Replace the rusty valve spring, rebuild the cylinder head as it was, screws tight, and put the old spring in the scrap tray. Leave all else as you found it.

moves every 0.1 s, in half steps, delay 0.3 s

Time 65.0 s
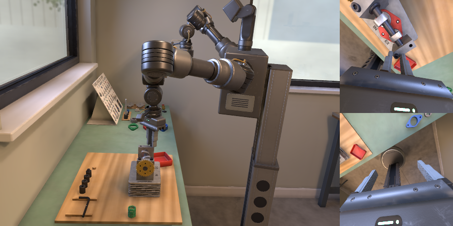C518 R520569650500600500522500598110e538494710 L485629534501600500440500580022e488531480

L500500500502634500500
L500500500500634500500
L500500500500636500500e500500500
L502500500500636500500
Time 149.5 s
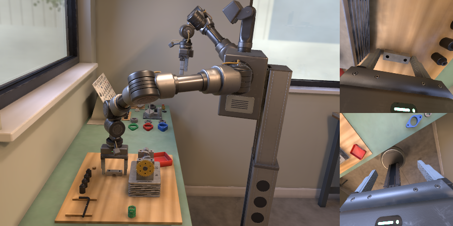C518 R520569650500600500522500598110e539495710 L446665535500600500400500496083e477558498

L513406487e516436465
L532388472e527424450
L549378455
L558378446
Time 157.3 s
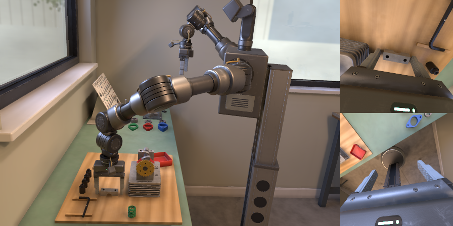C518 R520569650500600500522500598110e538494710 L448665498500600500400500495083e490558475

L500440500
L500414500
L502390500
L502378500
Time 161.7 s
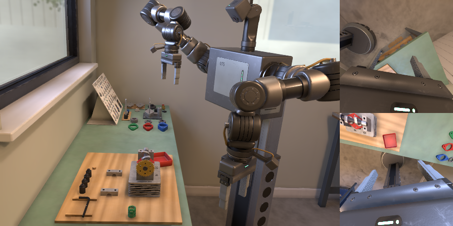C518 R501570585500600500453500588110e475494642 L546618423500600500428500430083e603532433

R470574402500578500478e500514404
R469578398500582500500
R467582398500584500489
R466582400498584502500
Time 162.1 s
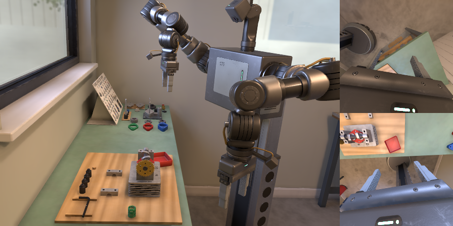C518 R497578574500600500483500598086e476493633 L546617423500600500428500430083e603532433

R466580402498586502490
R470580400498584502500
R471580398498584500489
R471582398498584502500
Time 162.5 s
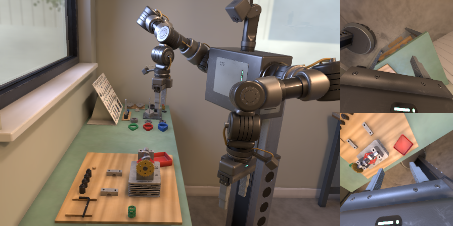C518 R491594554500600501537499593064e474503613 L546618423500600500428500430083e603532433

R468580400500586502490
R468578404500582502500
R472576408498578502497
R478568430498566502500
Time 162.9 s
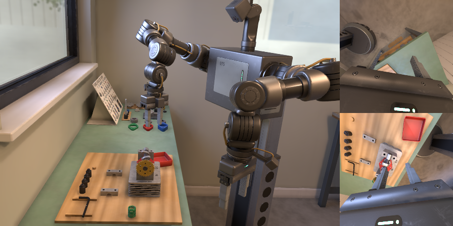C518 R485609535500600500581499559043e475518595 L546618423500600500428500430083e603532433

R487558455498550502500
R493540480498530500500
R498524494
R500510500
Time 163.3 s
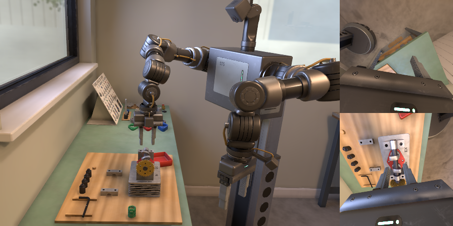C518 R480623519500600501599500514036e481533579 L546618423500600500428500430083e603532433

R500504500500500502500
hold
hold
hold
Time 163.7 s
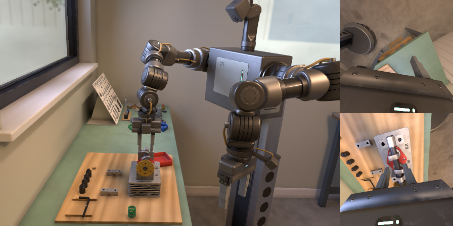C518 R480627518500600500600500505036e482538576 L546618423500600500428500430083e603532433

hold
hold
hold
R500510500
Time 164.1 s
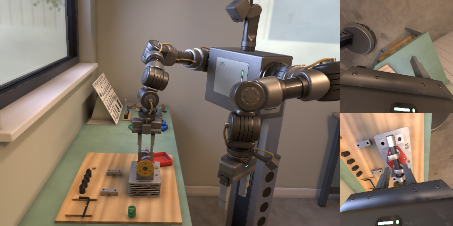C518 R480627517500600500600500505036e483538576 L546618423500600500428500430083e603532433

R502522498
R502534500
R500538500
R500536502
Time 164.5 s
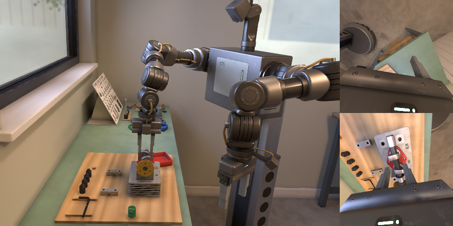C518 R480628517500600500600500505036e483538576 L546618423500600500428500430083e603532433

R500528500
R500518500
R500508500
hold
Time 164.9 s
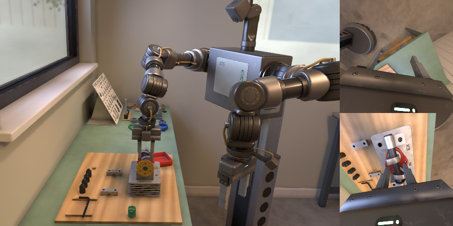C518 R480635517500600500600500505036e483543575 L546618423500600500428500430083e603532433

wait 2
R500500502500500500472
hold
R500500500
hold
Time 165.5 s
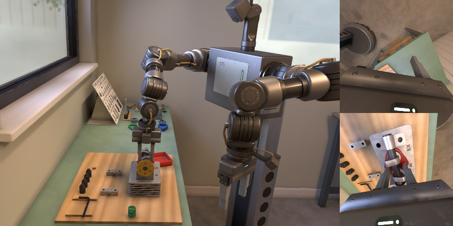C518 R480637517500600500600500505036e483545574 L546618423500600500428500430083e603532433

hold
hold
hold
hold
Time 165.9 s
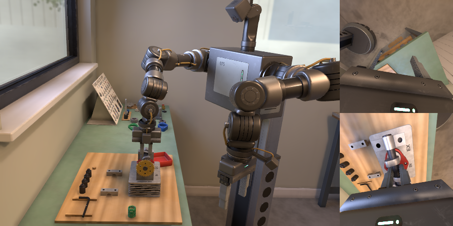C518 R480637517500600500600500505018e483545574 L546618423500600500428500430083e603532433

R498494500
R498486500
R498474500
R498460502
R495442512
R486422527
R464420560
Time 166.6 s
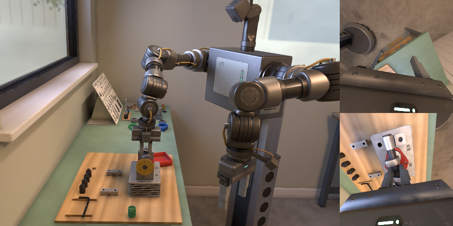C518 R480635517500600501600500505018e483544574 L546618423500600500428500430083e603532433

R442430590e442440592
R429444614e443432609
R426446617e451436613
R428448620e456446615
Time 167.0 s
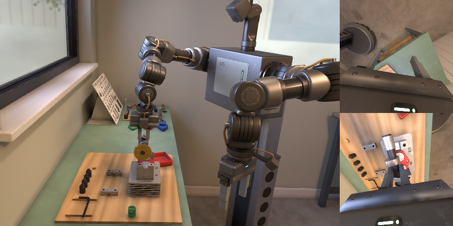C518 R476622524499600500600501505018e479535581 L546618422500600500428500430083e603532433

R430446616e463458614
R431446614e473460612
R433452608e481466603
R446472587e487480579
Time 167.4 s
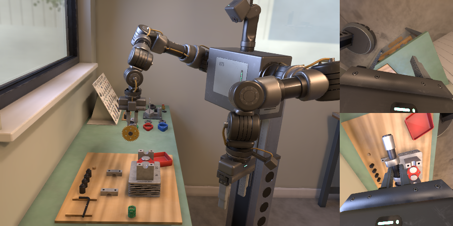C518 R461612547500600500600500505018e469524602 L546618423500600500428500430083e603532433

R462490562e490492555
R484502531e494502526
Re497502510
hold
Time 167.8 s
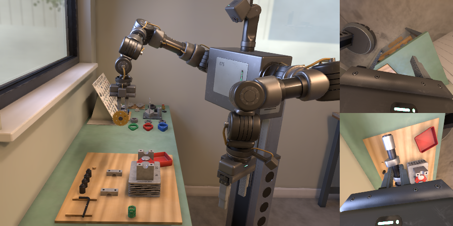C518 R449605566500600500600500505018e464517621 L546617423500600500428500430083e603532433

R502494498
hold
hold
hold
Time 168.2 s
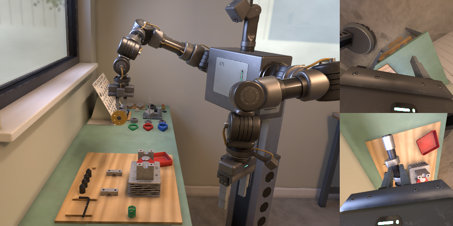C518 R448606568500600501600500505018e463518625 L546618423500600500428500430083e603532433

R500494502
R502494500498500500500
hold
hold
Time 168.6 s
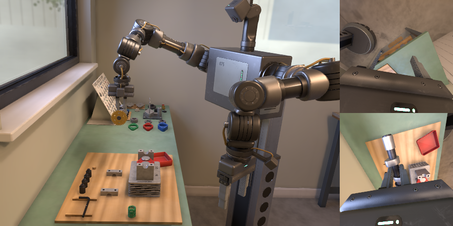C518 R447606568500600500600500505018e463518625 L546618423500600500428500430083e603532433

hold
hold
B500500494
B500500483
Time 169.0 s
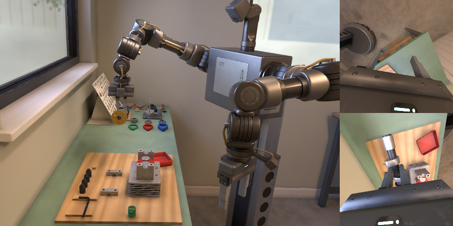C518 R448606568500600500600500505018e463518625 L546618423500600500428500430083e603532433

B500500469
R498496506 L498498504 B500500457
R497496508 L496496506 B500500447
R499496508 B500500438
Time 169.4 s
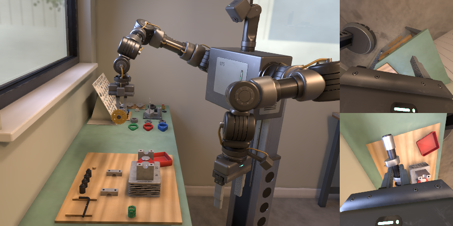C518 R447606572500600500600500502018e464518628 L541618424500600500426500432083e600532433

L500498504 B500500430
B500500424
R502494502 B500500421
L500498502 B500500419
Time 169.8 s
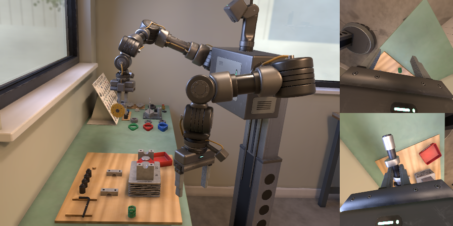C518 R446606597500600500599500486018e470518647 L515618435500600500416500445083e577532435

B500500419
B500500421
B500500426
B500500434
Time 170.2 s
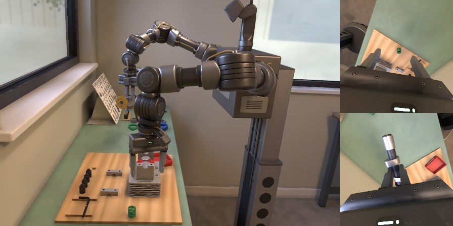C518 R451606632500600500593500464018e486518674 L481618458500600500406500465083e543532443

L504500496 B500500442
R502494494 B500500450
B500500462
R500494494 L502500496 B500500474
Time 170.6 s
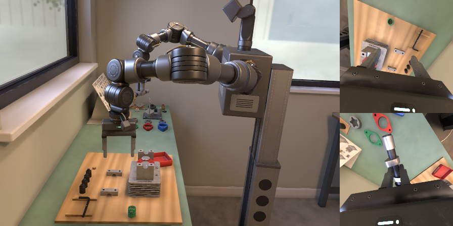C518 R462606661500600500584500446018e506518696 L456617485500600500401500485083e512532458

B500500487
R498494494 L505500492
hold
R500494496
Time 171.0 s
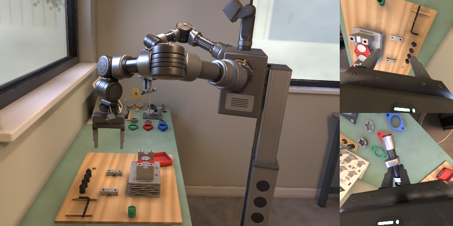C518 R470606674500600500578500438018e519518706 L446618500500600500400500495083e497532469

hold
hold
L521496513500510500500
L545500523500520500500
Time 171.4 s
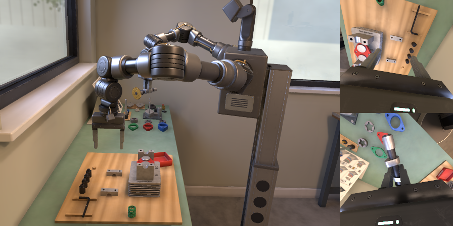C518 R470606673500600500578500437018e519518706 L447618499500600500400500496083e497532469

L570516537500526502500
L583532543500528500500
L593544550500530500500
L595548554500530500500
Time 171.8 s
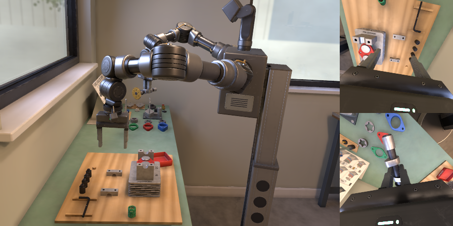C518 R470606674500600500578500437018e519518706 L452618502500600500400500504083e498532468

L591548552500530500500
L583544547502528498497e489514509
L564542534502524498500
L543540521502518498500
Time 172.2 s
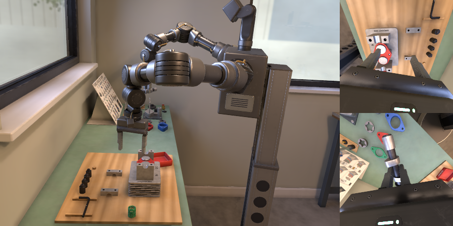C518 R470606674500600500578500437018e519518706 L469626512499600499403499523083e500536465

L519532509500510500500
L508522503
L500510500
hold
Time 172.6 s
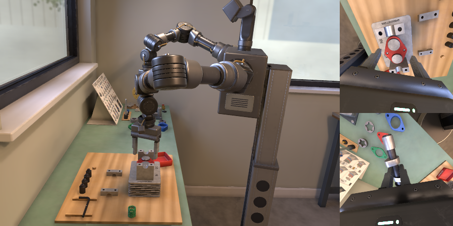C518 R470606674500600500578500437018e519518706 L480634518500600500407500537080e498539466

hold
hold
hold
hold
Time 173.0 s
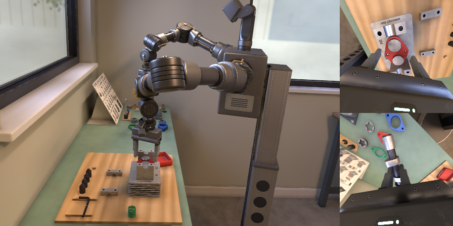C518 R470606674500600500578500437018e519518706 L480637518500600500408500538080e497541467

hold
L502506500
L502514500
L502520500
L500520500
L500520500
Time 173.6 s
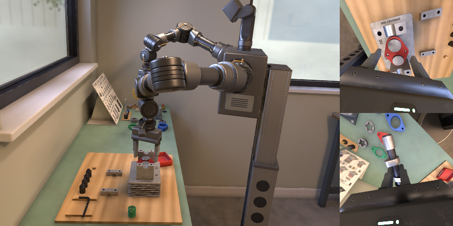C518 R470606674500600500578500437018e519518706 L480637518500600500408500538080e497541467

L500516498
L502510498
L502504500
hold
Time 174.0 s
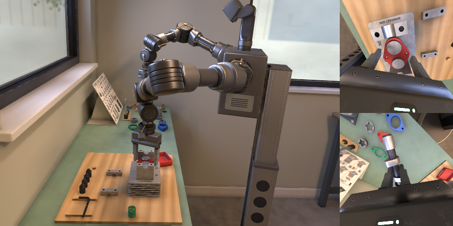C518 R470606674500600500578500437018e519518706 L480641519500600500408500538080e496543467

L500500500
L500500500500500500475
hold
hold
L502498498
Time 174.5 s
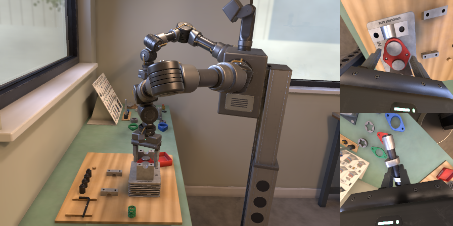C518 R470606674500600500578500437018e519518706 L480642518500600500408500538080e496544468

hold
hold
hold
hold
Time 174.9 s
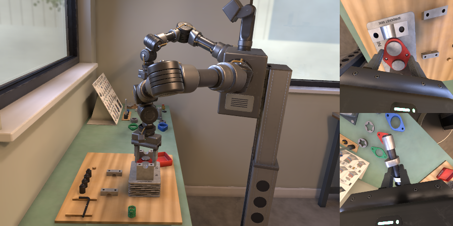C518 R470606674500600500578500437018e519518706 L480642518500600500408500538067e496544468

hold
hold
L502498500
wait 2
L502490498
L502482498
L502470500
L498462500
L480450499
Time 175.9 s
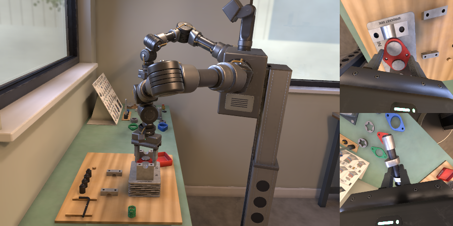C518 R470606674500600500578500437018e519518706 L480642518500600500408500538067e496544467

L456446497e500466506
L416468497e482474525
L388504497e465492540
L382552496e453524551
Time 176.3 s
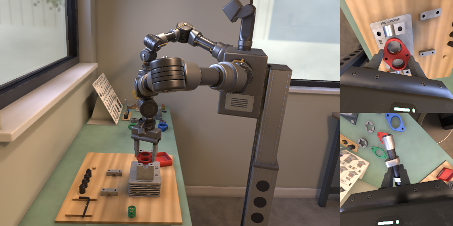C518 R470606674500600500578500437018e519518706 L479635518500600500408500538067e497541467

L396588495e450542555
L424616495
L448622497
L474610498
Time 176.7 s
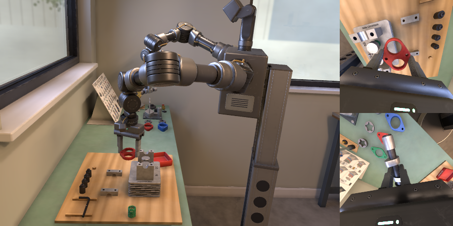C518 R470606674500600500578500437018e519518706 L460634518501600500408501538067e492539473

L490586499
L500558498
L502534500
L502518500
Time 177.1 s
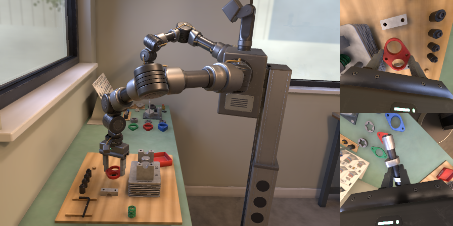C518 R470606674500600500578500437018e519518706 L448656517501600500408501538067e484551482

L502510500
hold
hold
L502500500
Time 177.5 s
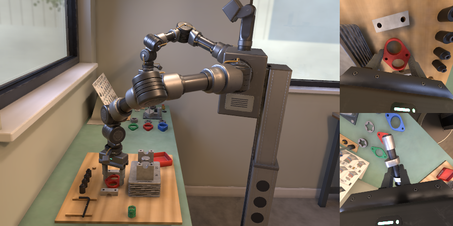C518 R470606674500600500578500437018e519518706 L448665517500600500408500538067e483557484

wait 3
L500498500502500500514
hold
hold
L502500498
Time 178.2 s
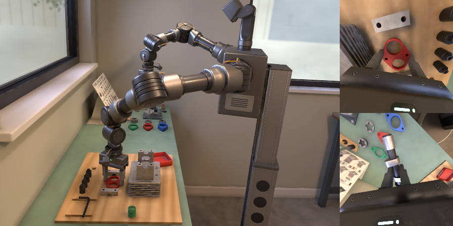C518 R470606674500600500578500437018e519518706 L448666517500600500408500538067e483557485

L502498498
L502494498
L502488500
L502484500
L502474500500500500492
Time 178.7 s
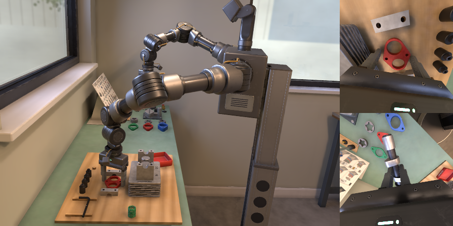C518 R470606674500600500578500437018e519518706 L448666517500600500408500538081e483557484

L502450498498494500500e503466492
Re502500502 L506422500500486500481e509450485
L518394503500476500500e518436475
L536382508500472500492
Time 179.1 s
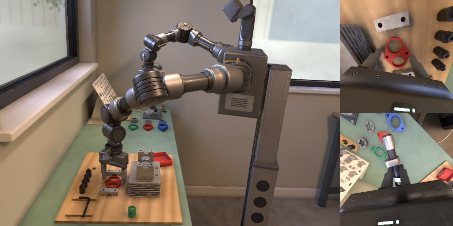C518 R470606674500600500578500437018e519518706 L448663517500600500408500538081e484556483

L565392514500468500500
L595416520500468498496
L615448523500468498500
L621474526500470498500
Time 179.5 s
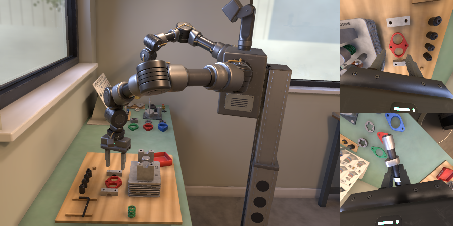C518 R470606674500600500578500437018e519518706 L451645518499600500403499525054e487544478

L601502521500474498500e511502487
L571516517500480498500e500506498
L538522508500488498500
L516518503
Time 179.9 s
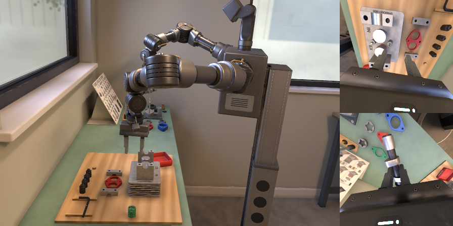C518 R470606674500600500578500437018e519518706 L471633522499600500400499505050e493540471

L504512500
L502504500
hold
hold
